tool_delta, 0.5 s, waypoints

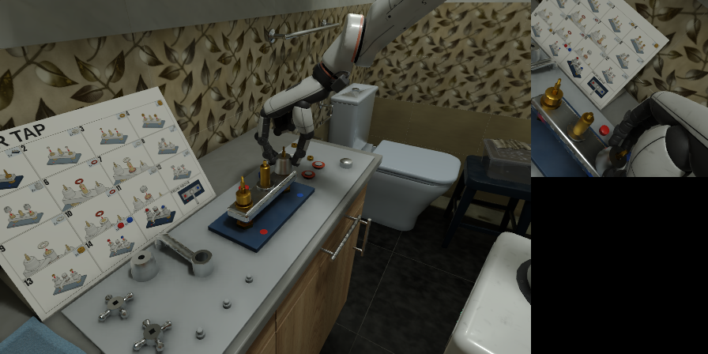R 37 338 653, -2 100 0, -95 -2 32, 32, tips 21 38 177, 34 92 179, 8 92 178, -15 61 79, -31 60 72. Base. Camera 453, -1 52 86, 100 2 0

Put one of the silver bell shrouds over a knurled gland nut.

R500501505500500500505t500497500i500503500m500503500r500500500l501500500 B500500500
